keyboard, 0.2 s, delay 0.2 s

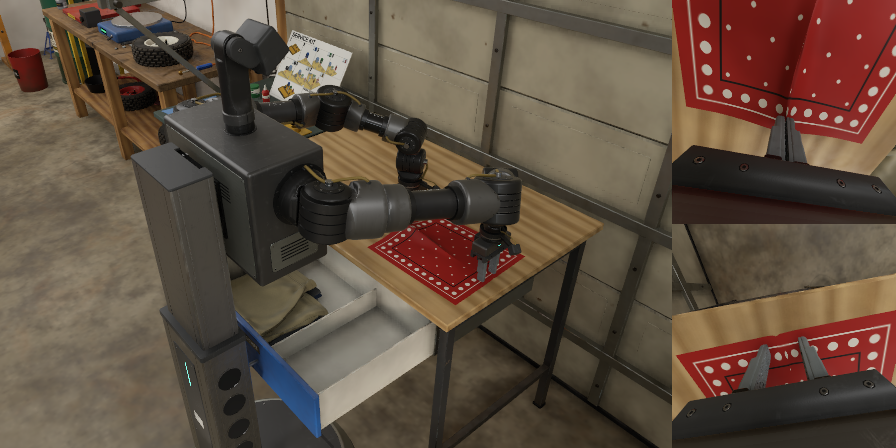R 386 1053 1288, 0 100 0, -75 0 -66, 40. L 191 1027 1513, 0 100 0, -75 0 -66, 1. Base. Camera 1226, -1 56 83, 100 3 0

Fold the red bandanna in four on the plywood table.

R> x7 L> x1
